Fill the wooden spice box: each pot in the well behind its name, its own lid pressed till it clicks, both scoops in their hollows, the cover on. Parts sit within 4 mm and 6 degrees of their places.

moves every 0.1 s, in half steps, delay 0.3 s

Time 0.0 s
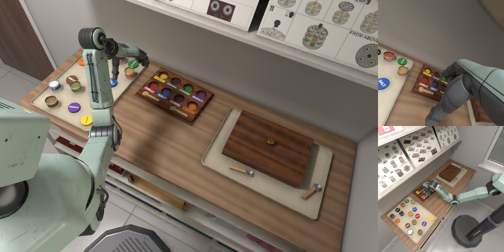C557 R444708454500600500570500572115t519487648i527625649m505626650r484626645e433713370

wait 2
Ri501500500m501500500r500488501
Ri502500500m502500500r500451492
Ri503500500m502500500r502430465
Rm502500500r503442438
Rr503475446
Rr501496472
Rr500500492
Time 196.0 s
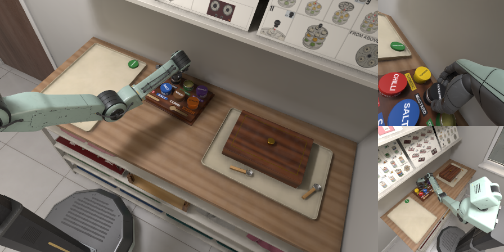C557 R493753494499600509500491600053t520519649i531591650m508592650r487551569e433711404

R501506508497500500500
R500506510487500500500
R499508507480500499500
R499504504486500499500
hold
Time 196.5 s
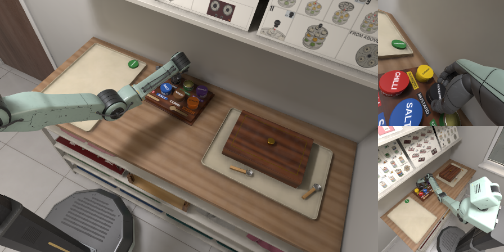C557 R493756495499600504500496600053t520519649i531591650m508591650r487551569e433708407

hold
hold
R500502500t501511498i499495499m500496499r500500501
R500504500t502521496i499491498m500491498
R500508500t503532492i498485497m499486496
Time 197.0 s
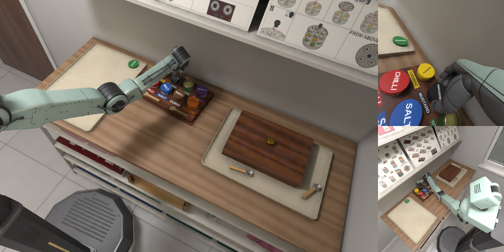C557 R493756495499600498500502600053t520519649i531591650m508591650r487551569e434704409

R500512500t503533492i498484497m499485496r500500499
R500516500i498483497m500484496
R500520500r500501498
Rt502533492
hold
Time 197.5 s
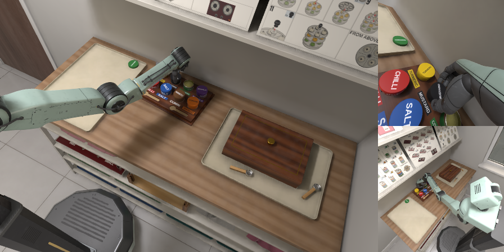C557 R493757495500600499500501600050t521521649i531590650m508591649r487551569e434704409

hold
R499508502t501517497i499492499m500492499
R499500502t501500500i500499500m500499500
R499498502t500499500i500501500m500501500
R500498500
R498496499t500501500i500501500m500501500
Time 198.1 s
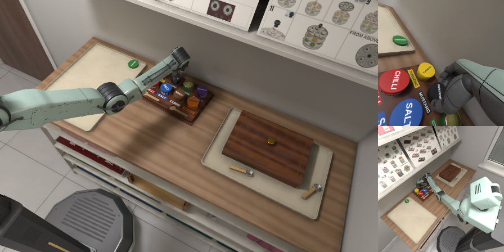C557 R493757495500600498500502600052t521520649i531591650m508591650r487552568e434704409

R500494500t500500499i500501500m500501500
R500486500t500496500i500505500m500505500r500500501
R500470500t499495500i500506500m500507500r500498505
R500444500t499496500i500504500m500504500r500497508
R496422502500502500500t499499500r500497508
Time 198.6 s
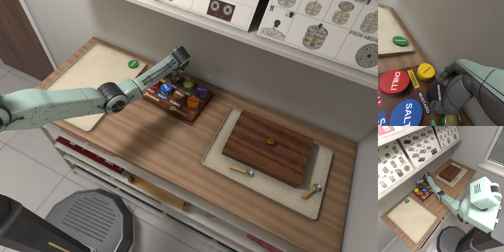C557 R493755495499600498500502600057t521517648i531593650m508594650r487552568e434704409

R488416506500506500500r500499506
R476426511499508502500r500500504
R454454525499510502500
R435484537500512500500t500501500r500500501
R415500545498514499500
